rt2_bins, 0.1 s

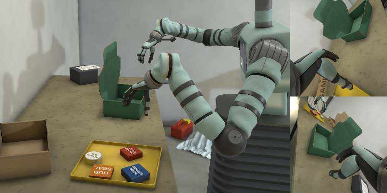R 529 -242 165, 10 10 -99, 62 77 15, 36, tips 13 15 105, 18 64 105, 4 64 105. L 480 285 126, 16 10 -98, -84 53 -8, 78, tips 12 6 104, 18 -85 105, 3 -85 105. Base. Camera 307 1300 537, 13 -93 -34, -99 -15 4

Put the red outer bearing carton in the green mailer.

0 127 124 130 130 127 120 142 128 128 128 128 128 128 128 128 128 127 146 124 134 127 118 8 128 128 128 128 128 128 128 128 128 128 128 128
